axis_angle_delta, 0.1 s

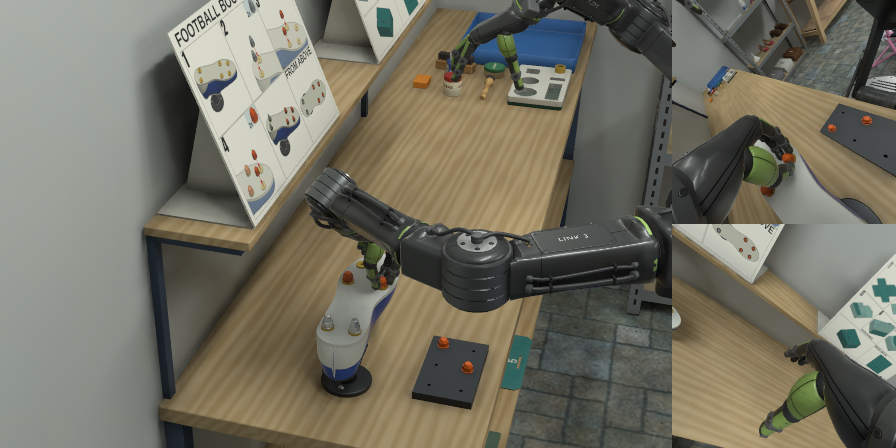R 469 -213 361, 0 0 -100, 100 0 0, 96, tips 15 -12 123, 21 106 124, 4 106 125, -13 107 122, -28 104 102. L 525 166 141, 0 0 -100, 30 95 0, 8, tips 15 -36 124, 23 -59 125, 5 -58 124, -10 -43 56, -22 -42 51. Base. Camera 21 1531 1074, 34 -80 -49, -92 -39 0

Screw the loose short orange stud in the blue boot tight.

right position: 0.0 0.0 0.0; rotation: 0.71 0.71 0.01 0.1
left position: -0.1 -0.1 0.0; rotation: 0.01 0.00 1.00 8.6; gripper: 0.7; thumb: 0.0 0.1 0.0; index: 0.0 -0.2 0.0; middle: 0.0 -0.1 0.1; ring: 0.0 0.0 0.0; little: 0.1 0.1 0.1
base: 0.0 0.0 0.0
